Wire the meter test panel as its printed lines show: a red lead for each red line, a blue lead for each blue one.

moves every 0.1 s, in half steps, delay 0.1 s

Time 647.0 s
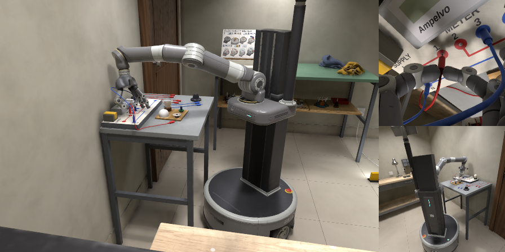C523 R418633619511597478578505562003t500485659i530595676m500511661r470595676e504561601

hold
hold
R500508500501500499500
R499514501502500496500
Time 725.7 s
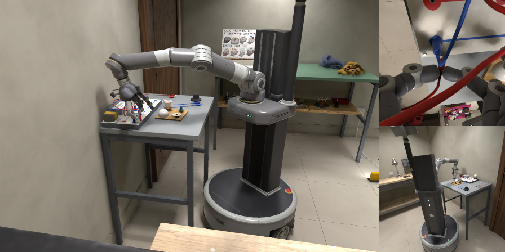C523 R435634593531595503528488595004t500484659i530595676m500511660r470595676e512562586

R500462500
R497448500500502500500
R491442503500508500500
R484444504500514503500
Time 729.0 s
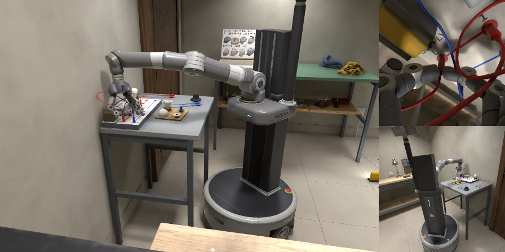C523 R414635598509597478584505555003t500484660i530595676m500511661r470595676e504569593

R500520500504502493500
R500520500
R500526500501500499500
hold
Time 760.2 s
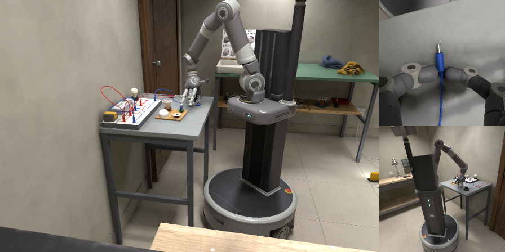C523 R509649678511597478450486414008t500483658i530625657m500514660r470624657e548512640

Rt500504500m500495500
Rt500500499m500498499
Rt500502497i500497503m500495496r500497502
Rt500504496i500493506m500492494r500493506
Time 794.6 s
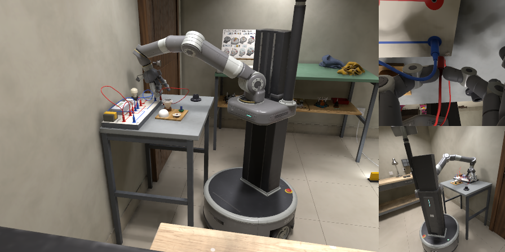C523 R453635683534594502520491598004t500484658i530595676m500511660r470595676e504550620

hold
hold
hold
hold
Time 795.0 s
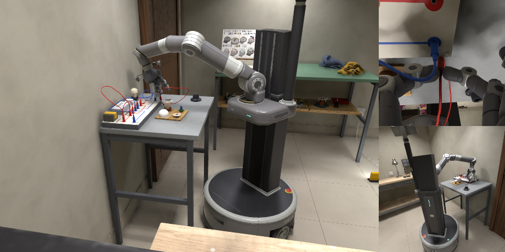C523 R453635683534594502520491598004t500484658i530595676m500511660r470595676e504550621

hold
hold
hold
hold
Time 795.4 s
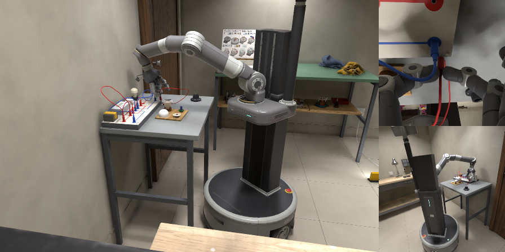C523 R453635683534594502520491598004t500484658i530595676m500511660r470595676e504550621

hold
R501496499t500512493m500481489
R504490499t500515491m500478485
R504484499m500477485
R503480500
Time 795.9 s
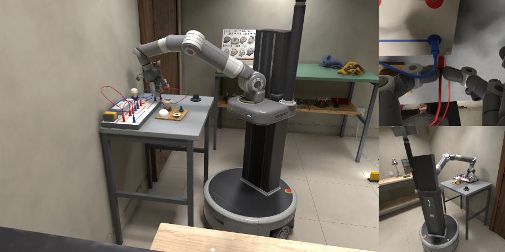C523 R453634683534594502520491598004t500484659i530595676m500511661r470595676e505549620

R500464500
R499448499e508486503
R494436500501504501500
R484436498500510503500
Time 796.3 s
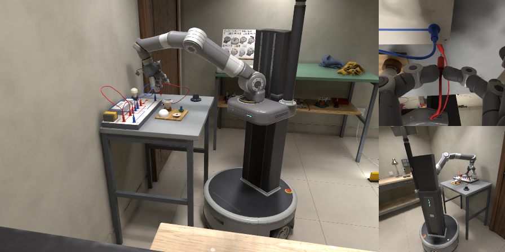C523 R453622683533594502521491597004t500484659i530595676m500511661r470595676e507545621

R469446494500520506500
R451462486501532510500
R431482469500546514500
R425496458498554516500
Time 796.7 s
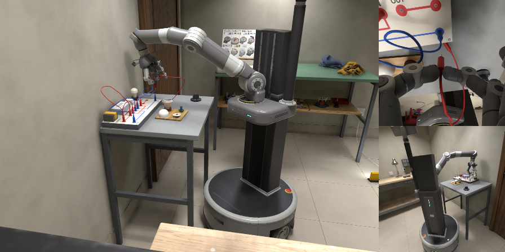C523 R444614680527596497540492591004t500484659i530595676m500511661r470595676e506546624

R432510454497548514500
R446524455497540511500
R466540464497528508500
R481552477497516506500
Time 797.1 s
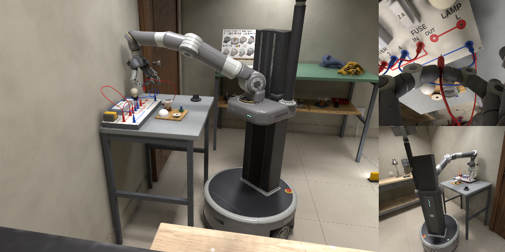C523 R430617670516598488569498572004t500484659i530595676m500511661r470595676e502553625

R492556488e489526477
R499550499e491524481
R500536500
R500520500
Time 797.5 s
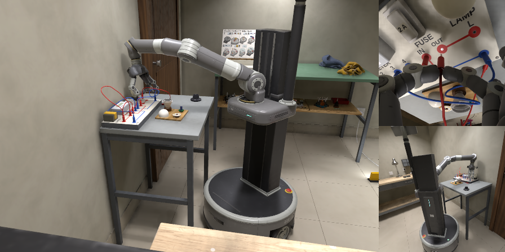C523 R429629668514598486572500569004t500484659i530595676m500511661r470595676e499558621

R500508500
hold
hold
hold
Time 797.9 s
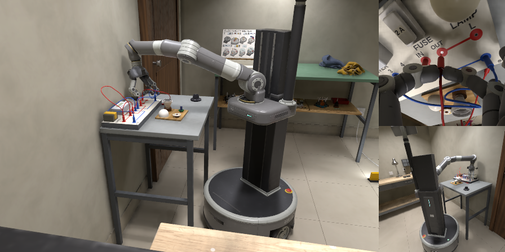C523 R428630668514598486572500569004t500484659i530595676m500511661r470595676e499559620

hold
hold
R501502501499506499500t500520487m500471478
R500504503497512497500t500520486m500470477
R500504503496512496500t500521486m500469477
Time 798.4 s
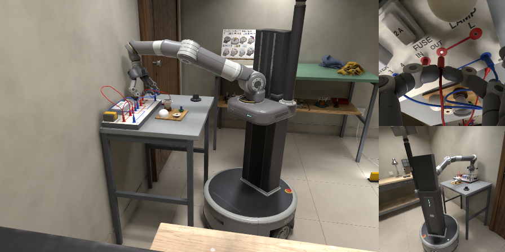C523 R429631669514598485575500567004t500485659i530595676m500511661r470595676e499559620

R500504503496510496500
R500508503
R501510501500502500500
R501510499t500521485m500468475
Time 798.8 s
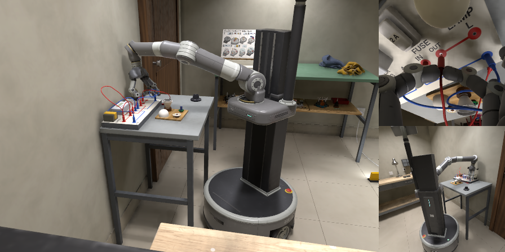C523 R429632669515597482578499562003t500485659i530595676m500511661r470595676e497561623

R500508500
R500506500
R500504500
hold
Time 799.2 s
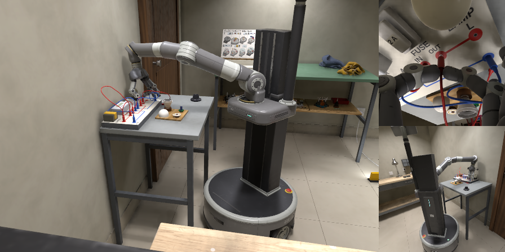C523 R429633669515597482579500562003t500485659i530595676m500511661r470595676e497561622

hold
hold
R500508500
R500512500
R500516500
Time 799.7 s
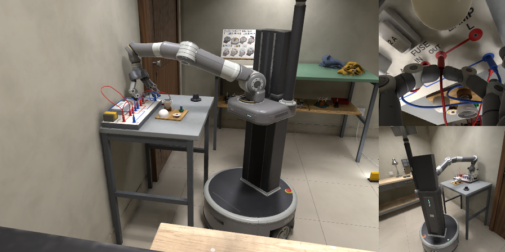C523 R429634669515597482579500562003t500485659i530595676m500511661r470595676e497562622

R500516500
R500520500
R500522500
R500520500
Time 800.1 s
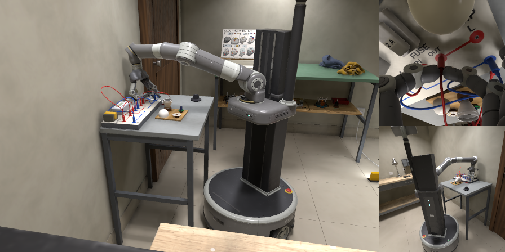C523 R429636669515597482579500562004t500485659i530595676m500512661r470595676e497563622

R501522501
hold
R501522501
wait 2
R500510500t500519487i500502499m500471479r500503499
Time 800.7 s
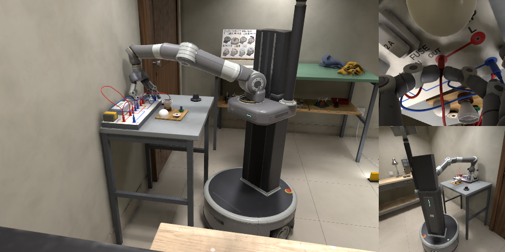C523 R429636669514597482579500562004t500485659i530595676m500512661r470595676e497563622

R500502500t500509493i500514492m500484489r500514493
R500500500500500500500t500498498i500522487m500501497r500518490
R500498500t500494500i500518489m500508499r500521487
R500490500t500493500i500516489m500509500r500518487
